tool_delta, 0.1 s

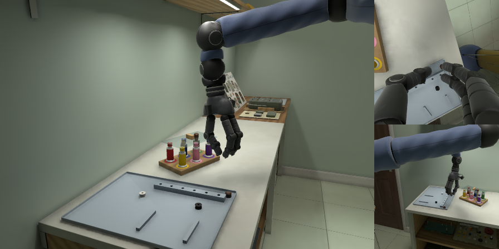R 115 312 846, 14 98 -15, 64 -20 -74, 22, tips 0 -23 177, 15 21 178, -15 21 178. Base. Camera 450, 0 26 97, 100 1 0

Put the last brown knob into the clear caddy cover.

R479539522493497509499t500500501i500500500m500500500 B500500500
